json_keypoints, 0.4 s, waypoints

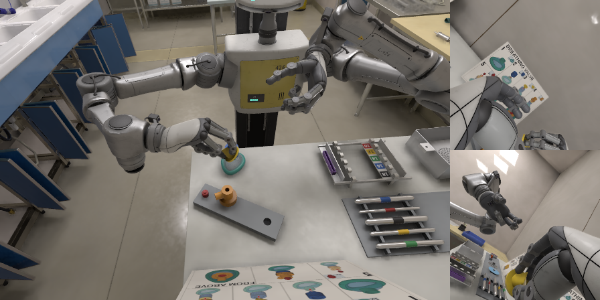R 551 -184 1085, 8 72 -69, 12 68 72, 16, tips 15 32 134, 26 64 136, 7 65 135, -11 47 60. L 479 -52 1188, 32 -94 -9, -89 -33 31, 57, tips 13 -14 134, 26 -88 135, 6 -87 135, -11 -44 71. Camera 924 -185 1490, -68 0 -73, 5 100 -6
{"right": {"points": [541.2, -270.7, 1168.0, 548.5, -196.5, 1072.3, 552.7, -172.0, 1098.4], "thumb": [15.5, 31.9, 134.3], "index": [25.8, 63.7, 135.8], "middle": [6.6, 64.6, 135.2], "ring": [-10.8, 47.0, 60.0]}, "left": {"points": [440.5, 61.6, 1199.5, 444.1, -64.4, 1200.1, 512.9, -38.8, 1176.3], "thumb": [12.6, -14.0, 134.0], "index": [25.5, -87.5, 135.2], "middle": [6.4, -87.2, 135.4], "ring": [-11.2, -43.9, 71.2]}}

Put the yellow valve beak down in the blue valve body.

{"right": {"points": [515.8, -313.1, 1201.6, 518.4, -207.2, 1144.3, 518.1, -198.8, 1163.5], "thumb": [15.5, 45.0, 131.0], "index": [24.0, 55.6, 132.9], "middle": [6.5, 59.6, 133.2], "ring": [-10.8, 47.1, 60.0]}, "left": {"points": [460.2, 3.6, 1180.2, 446.0, -120.5, 1197.7, 520.2, -107.2, 1180.6], "thumb": [12.7, -13.6, 134.0], "index": [25.6, -87.1, 135.2], "middle": [6.4, -86.4, 135.3], "ring": [-11.1, -43.9, 71.1]}}
